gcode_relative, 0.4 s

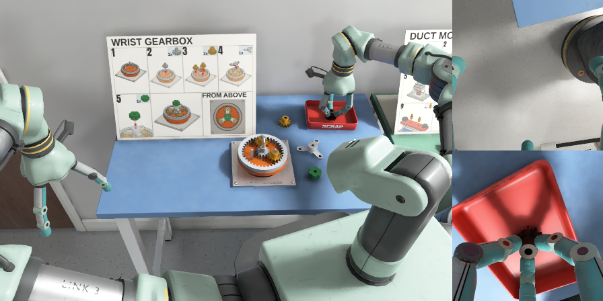R 600 -316 32, 0 0 -100, 23 -97 0, 17, tips 0 -16 146, 15 9 147, -14 8 147. L 398 445 177, 0 0 -100, 0 -100 0, 142, tips 0 82 147, 71 -41 147, -71 -41 147. Camera -145 262 803, 65 -20 -73, -31 -95 -1

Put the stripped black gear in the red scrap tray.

T1 G91 G1 X0.4 Y0.8 Z21.0 A0.0 B0.1 C-1.8 S31.2
T1 M100 (thumb) 0.0 -10.0 0.9
T1 M100 (index) 8.2 5.1 0.9
T1 M100 (middle) -10.1 5.5 0.8
